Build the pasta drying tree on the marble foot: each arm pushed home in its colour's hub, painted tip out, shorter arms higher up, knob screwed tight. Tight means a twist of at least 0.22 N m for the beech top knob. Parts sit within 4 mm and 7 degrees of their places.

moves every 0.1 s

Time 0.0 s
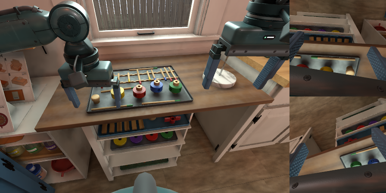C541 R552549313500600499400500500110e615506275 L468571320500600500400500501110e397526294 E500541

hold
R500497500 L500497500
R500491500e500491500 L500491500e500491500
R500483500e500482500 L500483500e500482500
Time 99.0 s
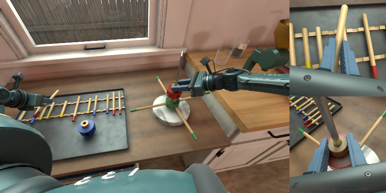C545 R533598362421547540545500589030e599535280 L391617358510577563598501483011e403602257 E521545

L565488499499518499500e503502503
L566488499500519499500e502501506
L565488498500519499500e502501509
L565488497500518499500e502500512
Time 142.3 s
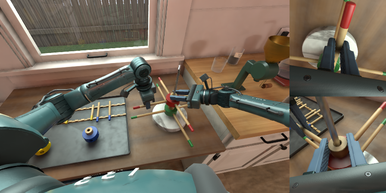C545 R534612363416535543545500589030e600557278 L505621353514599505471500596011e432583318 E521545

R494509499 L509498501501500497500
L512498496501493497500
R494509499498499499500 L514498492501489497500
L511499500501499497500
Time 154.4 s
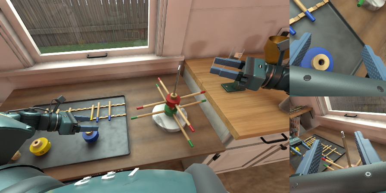C545 R558561346415507553553500585056e626537249 L445626333572561534560470426088e374538272 E521545

L477500493513522504500
L477500493513522504500
L478502493512522503500e503494507
L482510494511519503500
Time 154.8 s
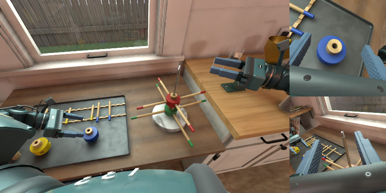C545 R558561346415507553553500585056e627537249 L436626330577560523537488408088e374537272 E521545

L488520496509515502500
L494524498506510501500
L498523499503505501500
L500516499501502501500
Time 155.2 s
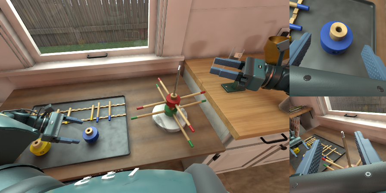C545 R558562346415507553553500585056e627538249 L431636328579559514517500401088e376541279 E521545

L500507499500501501500
hold
hold
L505502502
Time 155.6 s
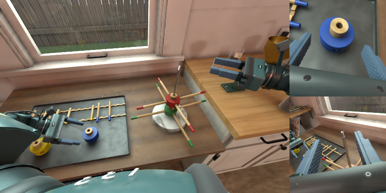C545 R558562346415507553553500585056e626538249 L431638328579560513516500401088e376542281 E521545

L510506503
L514510503
L516512504
L515511504
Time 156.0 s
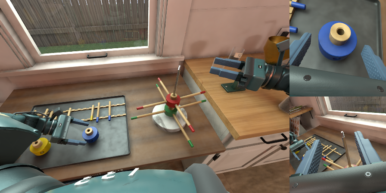C545 R558562346415507553553500585056e626538249 L437641329579560513516500401088e378544285 E521545

L513510502
L510508502
L507506501
L504503501
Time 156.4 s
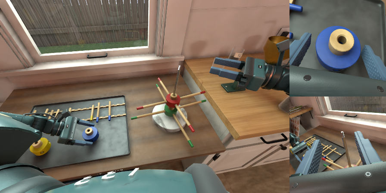C545 R558562346415507553553500585056e626538249 L441645330579560513516500401088e380547289 E521545

hold
hold
L500499500500500500467
hold
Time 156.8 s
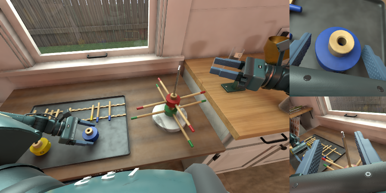C545 R558562346415507553553500585056e626538249 L442645330579560513516500401083e380547289 E521545

hold
hold
hold
hold
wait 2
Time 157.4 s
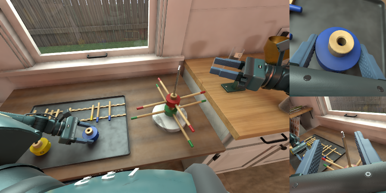C545 R558562346415507553553500585056e626538249 L442645330579560513516500401067e380547289 E521545

L500491500
L501479500
L510465503
R500500500 L522455507
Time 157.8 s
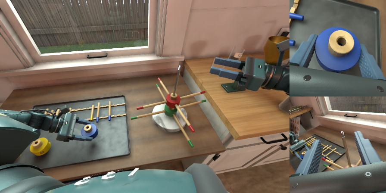C545 R558562346415507553553500585056e627538249 L444636331579560513516500401067e378543284 E521545

L533454511
L542456514
L545458515
L545458515500499499500
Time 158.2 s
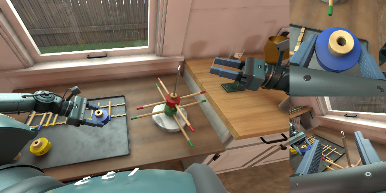C545 R558562346415507552553500585056e626538249 L460617336579560513516500401067e377541282 E521545

L545458515
L546458515
L546458515
L546458515
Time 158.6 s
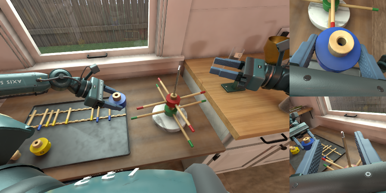C545 R558562346415507553553500585056e626538249 L481598343579560514517501401067e381543290 E521545

L545459515
L545459516500499500500
L545458516
L545458515
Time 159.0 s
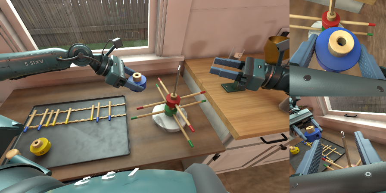C545 R558562346415507553553500585056e626538249 L501580350579560514517501401067e391544306 E521545

L544459515e534489535
L545461515500499500500e537485532
L544467514e539487529
L542476514e538488524
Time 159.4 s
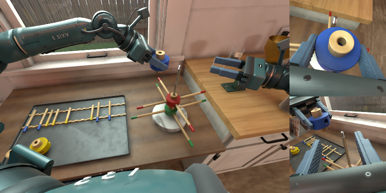C545 R558561346415507553553500585056e626537249 L520562356578561514518500402067e408539320 E521545

L539486514500499499500e537491520
L537493512
L529499509
L519502507
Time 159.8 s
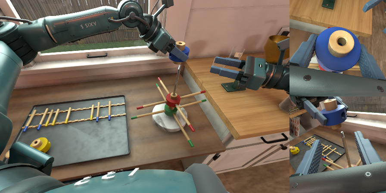C545 R558561346415507553553500585056e626537249 L535558361579560514518500402067e422536328 E521545

L509501504
hold
L500500500
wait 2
L500501499
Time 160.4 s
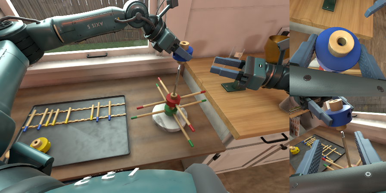C545 R558561346415507553553500585056e626537249 L539559362579560515518500402067e425536329 E521545

L500502499
L500503500
L500505500501500500500
L500509499
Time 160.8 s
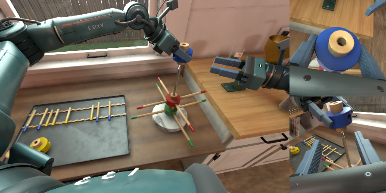C545 R558561346415507553553500585056e626537249 L539561362579560515518501402067e425537329 E521545

L500512499
L500515500
L500518500
L500524500
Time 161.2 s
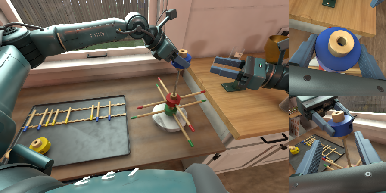C545 R558561346415507553553500585056e626537249 L539567362579560515518501402067e424539329 E521545

L500531500500501501500
L500538500
L500543500
L499544500
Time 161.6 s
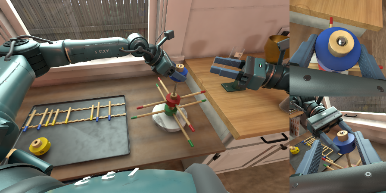C545 R558561346415507553553500585056e626537249 L539583362578560515518501402067e425547328 E521545

L499541500500501500500
L500535500
L500528500e502509499
L500518500
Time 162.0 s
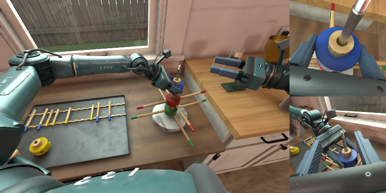C545 R558561346415507553553500585056e626537249 L539599362579560514517501401067e426554328 E521545

L500510500
L500505500
hold
hold
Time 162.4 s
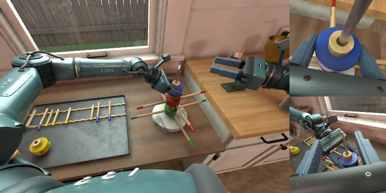C545 R558561347415507553553500585056e626537249 L539602362579560514517501401067e426555328 E521545

L500502500500500500521
hold
hold
hold
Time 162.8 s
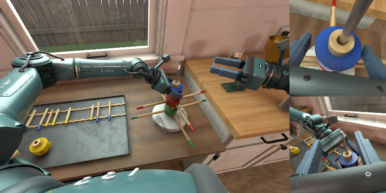C545 R558561346415507553553500585056e626537249 L539602362579560514517501401088e426555328 E521545

hold
hold
L496496499
L489491498
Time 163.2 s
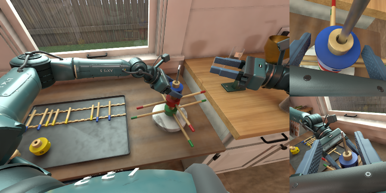C545 R558561346415507553553500585056e626537249 L538601361579560514517501401088e425555327 E521545

R497505502499500498500 L479485497
R493515506498499496500 L470479496500499500500
R487528511496497493500 L462483499499497500500
R482541516494496490500 L455495503499493501500
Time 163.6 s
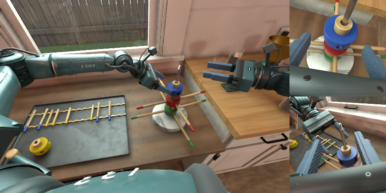C545 R554570350414516549550500587056e624537254 L523594361578560517521500402088e414551323 E521545

R478546518493496488500 L448508508498490501460
R477543517494497489500e475501534 L443518513498487501460
R477535516496498492500 L440524515498485501460
R478526515497499494500 L439525515498484501460
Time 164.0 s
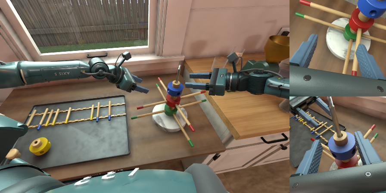C545 R544587357416532543546500589056e614539267 L498602366572562531540498408062e398550312 E521545

R478519513498499496500 L441527514498484502460
R478513512 L442529512498485502466
R481509510 L444533510498485501500
R487506507 L446537508498485501500
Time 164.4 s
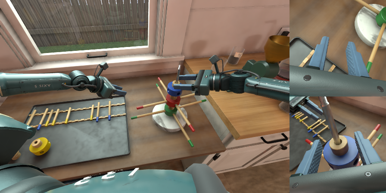C545 R535593362416534542545500589056e606542275 L473616372562565544561497420026e388549302 E521545

R492503504 L448540507498486502500
R497501502 L448541506498486502500e495500493
L447537504498486501500
L445530504498486501500
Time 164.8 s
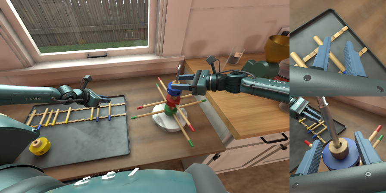C545 R533593363416534542545500589056e604543276 L450632374550567554576496435024e385550297 E521545

L440523501498485502500
L437512500498485502500
L435504498498484502500
L434498496498484501500
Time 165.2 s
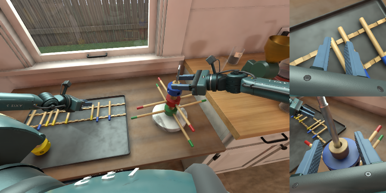C545 R533593363416534542545500589056e604543276 L422637373535570562589496455024e381547290 E521545

L435497494498484502500
L441498492498486502500
L444498492499487501500
L441497490498486501500
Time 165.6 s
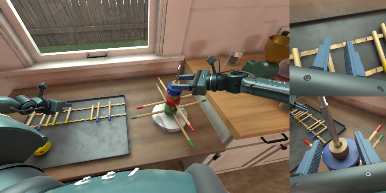C545 R533593363416534542545500589056e604543276 L399636370521572566596497473024e377542283 E521545

L436497488497485501500
L434497485497485501500
L434497484498485501500
L433498482498484501500
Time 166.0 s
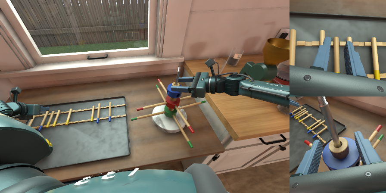C545 R533596363416534542545500589056e604545276 L371638364504575566600499496024e376538281 E521545

L438496482498484501500
L448497484498487501500
L464498489499491501500
L482499495499495500500
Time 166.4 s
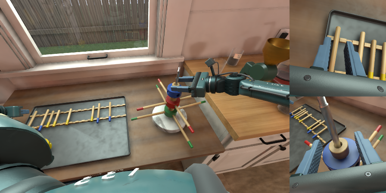C545 R533596363416534542545500589056e604545276 L348637357490576564599500516024e377535281 E521545

L494499499
hold
hold
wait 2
L501501500
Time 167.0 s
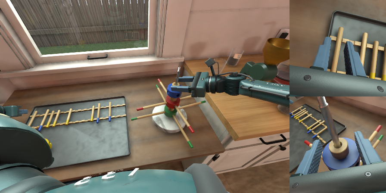C545 R533596363416534542545500589056e604545276 L347637357489577563599500517024e377535281 E521545

hold
hold
hold
L502511501
R500501500 L504523502
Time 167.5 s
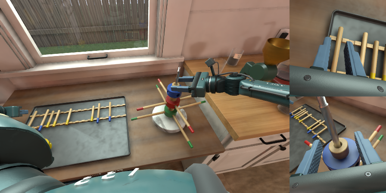C545 R533596363416534542545500589056e604545276 L348639357489577563599500517024e377537282 E521545

R500502500 L504529502
R500502500 L503529501
R500502500 L503525501500501501500
R500502500500500500464 L501518501
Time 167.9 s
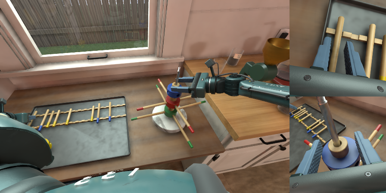C545 R533596363416534542545500589056e604546276 L350651357490577563599500516024e379547285 E521545

L499510500
L499504500
hold
hold
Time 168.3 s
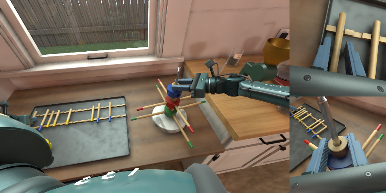C545 R533597363416534542545500589030e604546276 L349654357489577563599500516024e379550286 E521545

L500500500500500500476
hold
hold
hold
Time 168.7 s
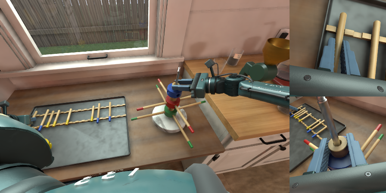C545 R533597363416534542545500589030e604546276 L349654357489577563599500516011e379550286 E521545

hold
hold
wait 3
L500490500
L502479499
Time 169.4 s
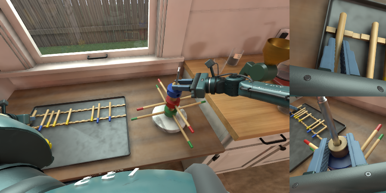C545 R533597363416534542545500589030e604546276 L349652357489577563599500516011e379548286 E521545

L511468499500503500500
Re500500499 L524463499500507499500e492467481
L541469499500511499500
L556479499500514499500
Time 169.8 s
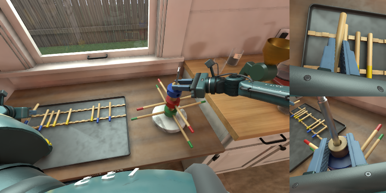C545 R533597363416534542545500589030e604546276 L363637357498577564600500504011e376535278 E521545

L564484499500516500500
L566484498500517500500e494500477
L565484498500517500500e496503483
L564484498500516499500
